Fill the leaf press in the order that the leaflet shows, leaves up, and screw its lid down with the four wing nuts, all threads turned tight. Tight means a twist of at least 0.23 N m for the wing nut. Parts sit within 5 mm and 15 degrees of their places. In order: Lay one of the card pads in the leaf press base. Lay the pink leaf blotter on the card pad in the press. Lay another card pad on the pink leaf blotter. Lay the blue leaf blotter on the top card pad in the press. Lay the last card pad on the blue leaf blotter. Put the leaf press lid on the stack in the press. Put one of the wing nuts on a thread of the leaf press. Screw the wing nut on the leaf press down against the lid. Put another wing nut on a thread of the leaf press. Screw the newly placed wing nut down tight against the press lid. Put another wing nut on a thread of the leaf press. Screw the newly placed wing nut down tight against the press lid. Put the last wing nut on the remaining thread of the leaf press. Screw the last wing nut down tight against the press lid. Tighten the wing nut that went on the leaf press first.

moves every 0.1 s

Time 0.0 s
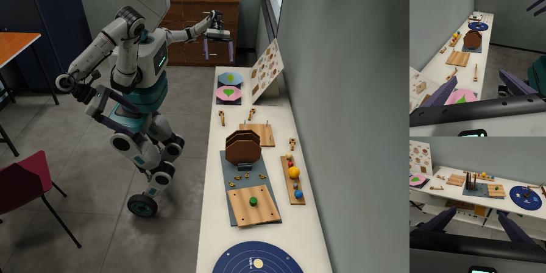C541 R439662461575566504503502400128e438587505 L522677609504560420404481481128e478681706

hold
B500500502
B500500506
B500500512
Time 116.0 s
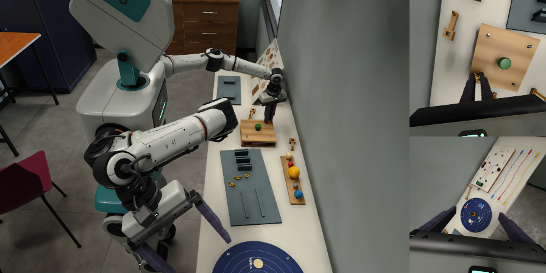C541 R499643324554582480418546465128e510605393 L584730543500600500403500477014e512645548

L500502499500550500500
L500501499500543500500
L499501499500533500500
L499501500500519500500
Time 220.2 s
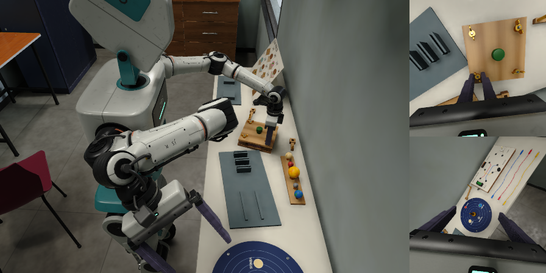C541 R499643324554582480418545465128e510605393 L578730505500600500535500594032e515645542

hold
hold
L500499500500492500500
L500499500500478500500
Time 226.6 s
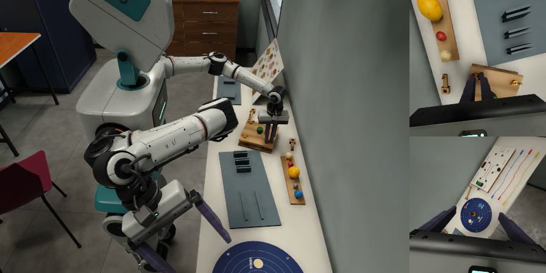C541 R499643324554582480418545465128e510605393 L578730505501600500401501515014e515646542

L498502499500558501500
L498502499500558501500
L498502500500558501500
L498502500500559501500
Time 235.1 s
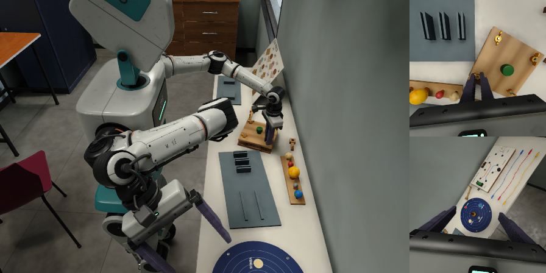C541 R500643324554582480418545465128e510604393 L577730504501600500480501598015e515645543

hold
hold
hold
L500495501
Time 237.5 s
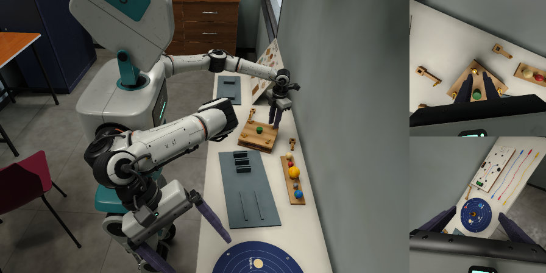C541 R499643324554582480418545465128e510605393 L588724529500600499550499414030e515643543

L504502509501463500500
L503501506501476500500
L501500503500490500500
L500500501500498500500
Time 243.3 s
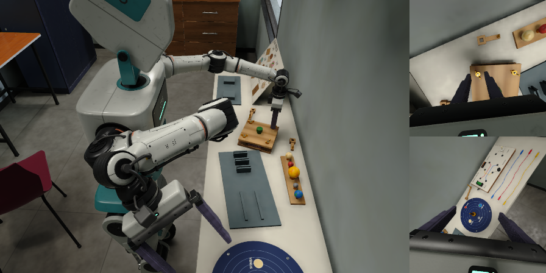C541 R500643324554582480418545465128e510605393 L588724532503600501470501405040e514644544

L486473515501500494500
L480471521502500492500
L477471524501499490500
L476473525501499489500
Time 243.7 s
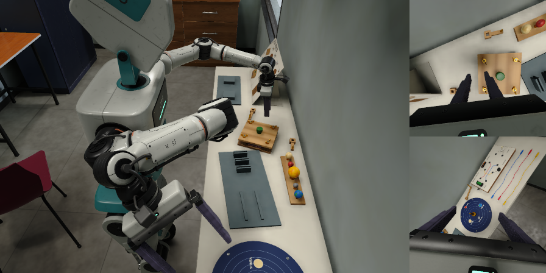C541 R500643324554582480418545465128e510605393 L579711542517598503472508404040e500638563

L477478522501499491500
L482484517501500493500
L489491511501500495500
L496497505
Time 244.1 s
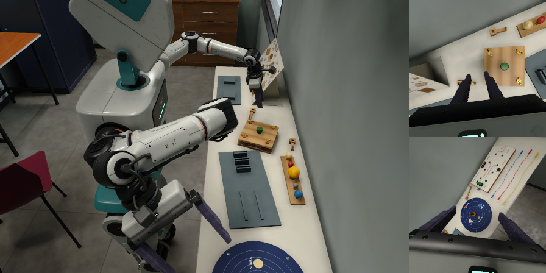C541 R499643324554582480418546465128e510605393 L573705549527596505474513404040e485635574

L499500501
hold
hold
hold
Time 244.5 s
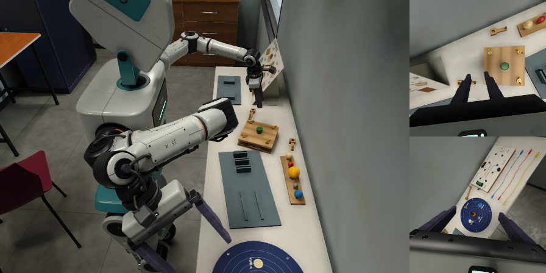C541 R499643324554582480418545465128e510605393 L573705549527596505474512404040e485635574

hold
hold
hold
hold
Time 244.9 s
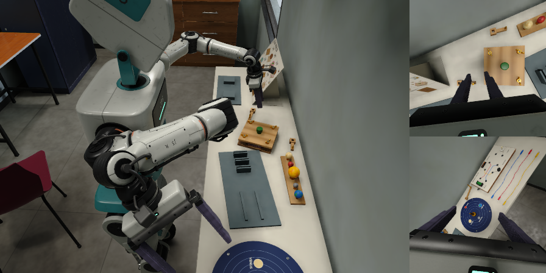C541 R499643324554582480418545465128e510605393 L573705549527596505474512404040e485635574

hold
hold
hold
hold
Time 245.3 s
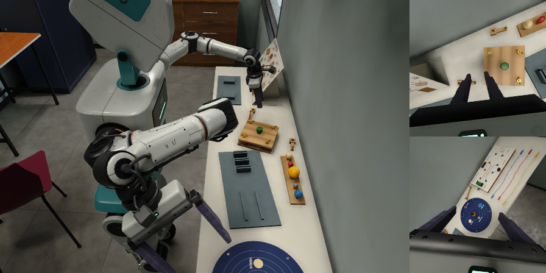C541 R499643324554582480418545465128e510605393 L573705549527596505474512404040e485635574

done
